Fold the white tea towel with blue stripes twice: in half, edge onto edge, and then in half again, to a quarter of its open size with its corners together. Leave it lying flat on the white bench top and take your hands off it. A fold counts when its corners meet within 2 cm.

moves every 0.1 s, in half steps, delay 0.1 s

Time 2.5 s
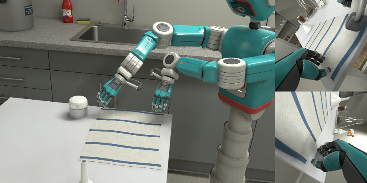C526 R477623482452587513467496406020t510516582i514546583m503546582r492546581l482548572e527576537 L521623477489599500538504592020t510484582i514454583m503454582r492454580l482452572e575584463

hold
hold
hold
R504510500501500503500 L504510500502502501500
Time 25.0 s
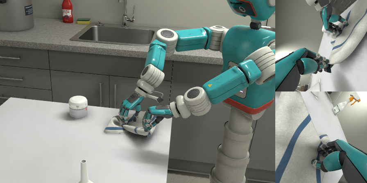C526 R499629464498600499415498448022t509516582i514547583m503547583r492547581l481548572e530579524 L512617434456588485585536462000t510472583i518468583m503468584r492472580l482470572e589569443

hold
Rt501503501i500495500m500495500r500494500l501495500
hold
Rt501504500i500494500r500494500l500495500
R502506504t501506500i500494500m500495500r500494500l500495500
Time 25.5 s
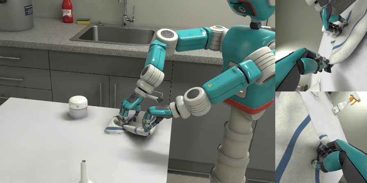C526 R499629464498600499415498448019t509516582i514544583m503544582r491543581l482544572e530580524 L512617434456588485585536462000t510472583i518468583m503468584r492472580l482470572e588569443

Ri500494500r500494500l500494500
Rt501506500i500493499m500495500r500494499l500494500
Rt501507499i500492499m500495500r500493499l500494500
Rt501505499i500493499m500495500r500494500l500494500
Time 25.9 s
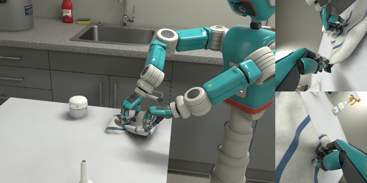C526 R499629464498600499415498448012t509517583i514539583m503539583r491536581l482538572e530580524 L512617434456588485585536462000t510472583i518468583m503468584r492472580l482470572e588569443

Rt501503499i500494499m500495500r500495500l501494500
Ri500494498m500495500r501496500
Ri500495498m500495500
Rm500495500
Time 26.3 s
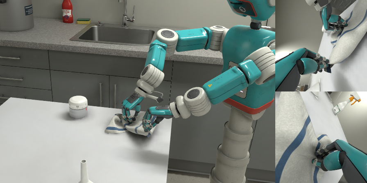C526 R499629464498600499415498448005t509518582i514532583m503533583r491529580l482531573e530580524 L512617434456588485585536462000t510472583i518468583m503468584r492472580l482470572e588570443

Rt501508499i500499500m500500499
Rt502514497i499497499m500499498
Rt502518494i499494497m500498497
R502502504t502517494m500496498
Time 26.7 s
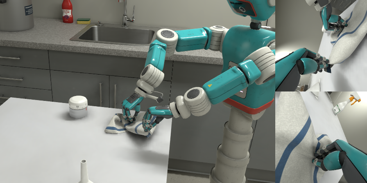C526 R499629464498600499415498448000t509520582i514529582m503531582r492528580l482530572e530580524 L512617434456588485585536462000t510472583i518468583m503468584r492472580l482470572e588569443

R501496503
R501490503t502514495
R503484502m501499500
R505486503
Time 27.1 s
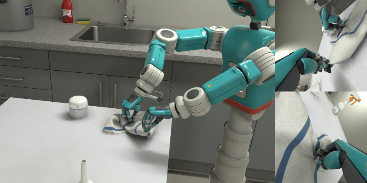C526 R499628464498600499415498448000t508526581i515531582m502529581r492528580l482530572e530579524 L511617434456588485585536462000t510472583i518468583m503468584r492472580l482470572e589569443

hold
Rm500497499
hold
R502494504 L506498506498500499500
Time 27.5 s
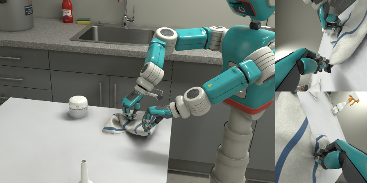C526 R499627464498600499415498448000t509526581i515531582m503530582r492528580l482530572e530578525 L512617434456588485585536462000t510472583i518468583m503468584r492472580l482470572e589569443

R498474511495494504500 L510482518498498499500
R495452520492488509500i498492496 L516462532499494497500
R491434527490484513500 L521446547498492496500
R489422531488482516500 L522440557499492495500
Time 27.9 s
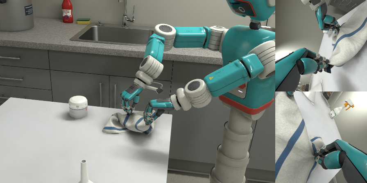C526 R497618467493600494419491442000t508526581i514531582m503529582r492528580l482530572e528574532 L514610440458589482587534464000t510472583i518468583m503468584r492472580l482470572e592561443

R486420531484480519500 L522440562499490495500
R486422531484480519500 L521442563499490495500
R489426531484480519500 L519442567498490496500
R490430529484478519500 L520444568498490496500e505448547
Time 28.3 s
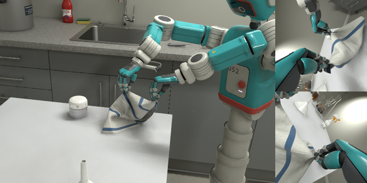C526 R493602473481596481431473433000t508526581i514530582m503529582r492528580l482530572e528569544 L517597453463590478591530470000t510472583i518468583m503468584r492472580l482470572e595548449

R490434529482478519500 L519448570499490495500e504460540
R493438528480480518500 L518450571500490496500e503474530
R495442527478480517500 L517452573500490496500e500484523
R496446526476480516500 L516454572500492496500e495492520
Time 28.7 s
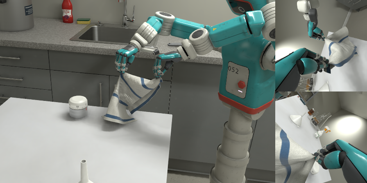C526 R491588479473589464447455428000t508526581i514530582m503529582r492528580l482530572e530568554 L520586468468591475594527477000t510472583i518468583m503468584r492472580l482470572e597541456

R498454522477484515500 L512460565499492497500e488498516
R500462519481486512500 L510468557499492497500t501483493e486498520
R502474513485488510500 L510478543501494498500
R502482508490492506500 L509486528
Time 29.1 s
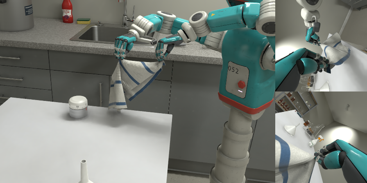C526 R490580482470581450458442430000t508526581i514530582m503529582r492528580l482530572e531569560 L522580480471592473595525482000t510472583i518468583m503468584r492472580l482470572e595540459

L506492513500498500500t501482493i495510496m501507497
R505496499499500502500
hold
hold
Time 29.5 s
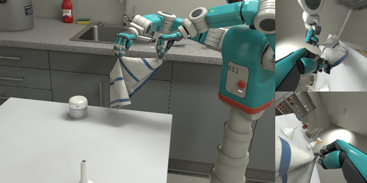C526 R489579483470579446461438431000t508526581i514530582m503529582r492528580l482530572e531569561 L522579482472592472596524483000t510472583i514467583m505468584r492472580l482470572e595539461

hold
hold
R507500500
R508500498 Li499513494
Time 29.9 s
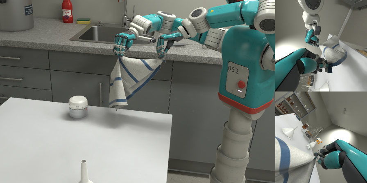C526 R490579483470579446461438431000t508526581i514530582m503529582r492528580l482530572e531569561 L522579482472592472595524483000t511473583i513466583m505469584r492472580l482470572e595539461

hold
R506500497
Li498512495
hold
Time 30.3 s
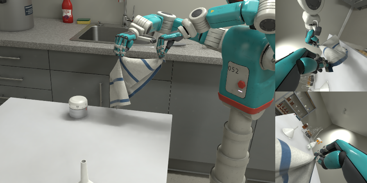C526 R490579482470579446461438431000t508526581i514530582m503529582r492528580l482530572e531569561 L522579482472592472595524483000t512473583i515467583m505469584r492472580l482470572e595539461

hold
hold
hold
hold
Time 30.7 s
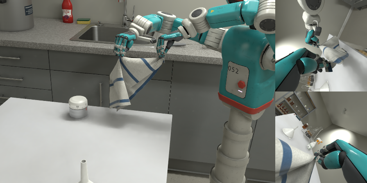C526 R490579482470579446461438431000t508526581i514530582m503529582r492528580l482530572e531569561 L522579482472592472595524483000t512473583i515466583m505469584r492472580l482470572e595539461

hold
hold
hold
hold
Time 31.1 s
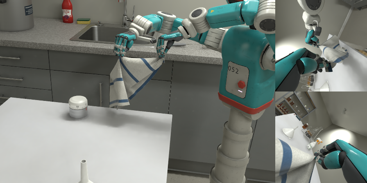C526 R490579482470579446461438431000t508526581i514530582m503529582r492528580l482530572e531569561 L522579482472592472595524483000t512473583i515466583m505469584r492472580l482470572e595539461

hold
hold
hold
hold
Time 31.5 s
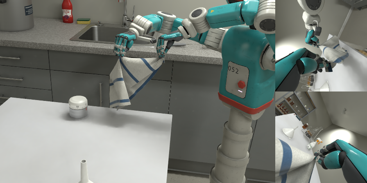C526 R490579482470579446461438431000t508526581i514530582m503529582r492528580l482530572e531569561 L522579482472592472595524483000t512473583i515466583m505469584r492472580l482470572e595539461

hold
hold
hold
hold
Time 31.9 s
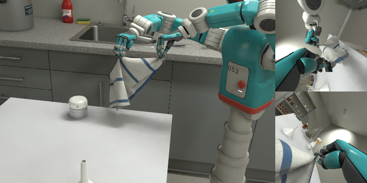C526 R490579482470579446461438431000t508526581i514530582m503529582r492528580l482530572e531569561 L522579482472592472595524483000t512473583i515466583m505469584r492472580l482470572e595539461

hold
hold
hold
hold
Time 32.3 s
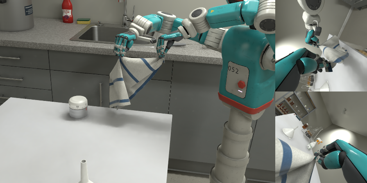C526 R490579482470579446461438431000t508526581i514530582m503529582r492528580l482530572e531569561 L522579482472592472595524483000t512473583i515466583m505469584r492472580l482470572e595539461

hold
hold
hold
hold
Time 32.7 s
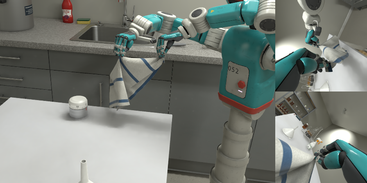C526 R490579482470579446461438431000t508526581i514530582m503529582r492528580l482530572e531569561 L522579482472592472595524483000t512473583i515466583m505469584r492472580l482470572e595539461

hold
hold
hold
hold
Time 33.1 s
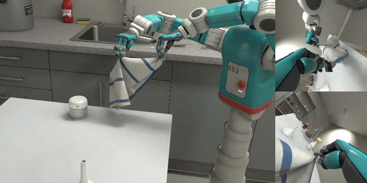C526 R490579482470579446461438431000t508526581i514530582m503529582r492528580l482530572e531569561 L522579482472592472595524483000t512473583i515466583m505469584r492472580l482470572e595539461

hold
R505510491503500499500 L511522490500502500500e494516478
R507520483504502498500 L518544478500506500500e497528459
R508530475506502497500 L523558465502506501500e499538446
R510536471506504497500 L525562457502506501500t500480492e503542444
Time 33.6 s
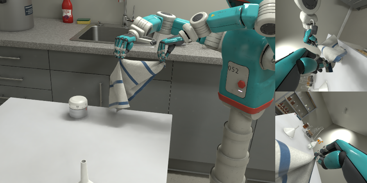C526 R490581481470580448460440431000t508526581i514530582m503529582r492528580l482530572e531570559 L523583480471592473595524481000t512473583i515466583m505469584r492472580l482470572e595541457

R512542468504506498500 L523558449500506500500
R517544464501506498500 L519548441500506500500
R519542465500506500500 L507536432500504500500
R518540466499506502500 L494528427
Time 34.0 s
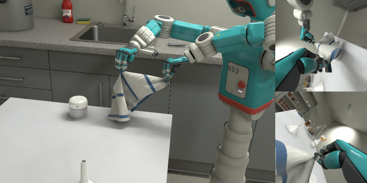C526 R492591473470582451456443431000t508526581i514530582m503529582r492528580l482530572e528574553 L527596467470592475594525477000t512473583i515466583m505469584r492472580l482470572e599551443

R518540466499504502500 L487524425500502500500
R517540468500504500500 L482522424
R512544468500506500500 L484526425499504502500e497536482
R509550466500506500500 L484530428e493546480
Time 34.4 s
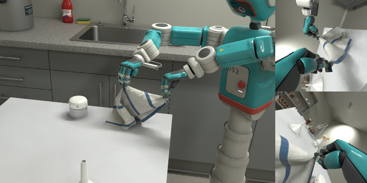C526 R494599467468582452454443432000t508526581i514530582m503529582r492528580l482530572e527579548 L524601453470592475594524476000t512473583i515466583m505469584r492472580l482470572e600554440

R502558462500506500500 L485536431500502500500e489552484
R497562459502506501500 L485540435500502500500e487558487
R490562457501506503500e518564438 L485544440500504500500e484564495
R485560459499506502500e534590434 L486542445
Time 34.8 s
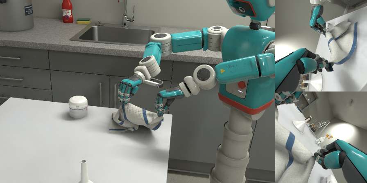C526 R494613457465582454451443434000t508526581i514530582m503529582r492528580l482530572e529592536 L519610436469592476593525474000t512473583i515466583m505469584r492472580l482470572e598568436

R484558468500506500500e544588433 L489538456497504501500
R487550478501504498500e544562442 L492530470
R496528491 L499516486500502500500
R503508499
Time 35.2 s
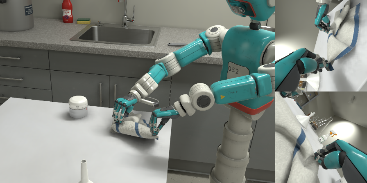C526 R490625450465582456448443436000t508526581i514530582m503529582r492528580l482530572e536606526 L516618427468592477593525472000t512473583i515466583m505469584r492472580l482470572e595578436

R502498504499502502500
hold
hold
hold
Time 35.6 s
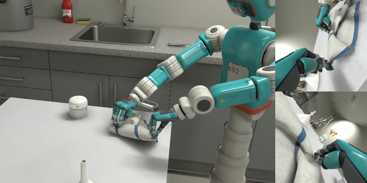C526 R490625450464582456448443436000t508526581i514530582m503529582r492528580l482530572e537606526 L516618426468592477593525471000t512473583i515466583m505469584r492472580l482470572e595578436

hold
R504496505 L505498508
R503496506 L506496510
hold
hold
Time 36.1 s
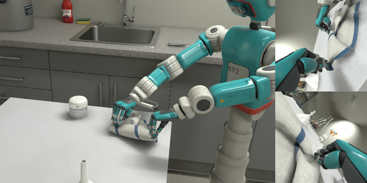C526 R490625451464582456448443437000t508526581i514530582m503529582r492528580l482530572e537606526 L516618427468592477593525471000t512473583i515466583m505469584r492472580l482470572e595578436

R503496502l499501500
Rt503508497i499495498m500500499r499502500l500501500
R503494502t502500499i500504500m500507500r499506500l498508501
R505488503t502492501i500513501m500512501r499514500l498515501
